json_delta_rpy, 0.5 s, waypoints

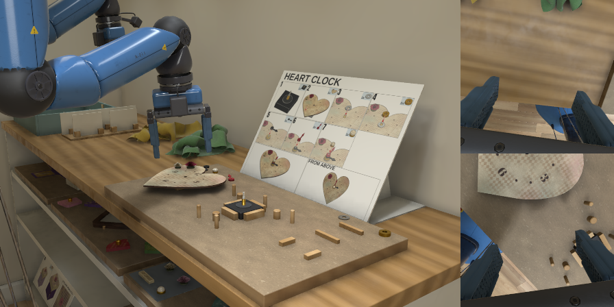R 397 -216 141, 10 0 -100, 72 -69 7, 94. L 602 211 257, 6 -5 -100, -35 -94 2, 94. Base. Camera -330 -886 384, 77 58 -25, 60 -80 -1

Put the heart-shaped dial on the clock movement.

{"right": {"position": {"x": 13.0, "y": 16.0, "z": 15.0}, "rotation": {"roll": -2.1, "pitch": -0.6, "yaw": 7.3}, "grip": 0.57}, "left": {"position": {"x": -0.3, "y": 1.4, "z": 0.0}, "rotation": {"roll": -0.1, "pitch": 0.0, "yaw": 0.0}}, "base": {"forward": -0.1, "left": 0.1, "turn_left": 0.0}}
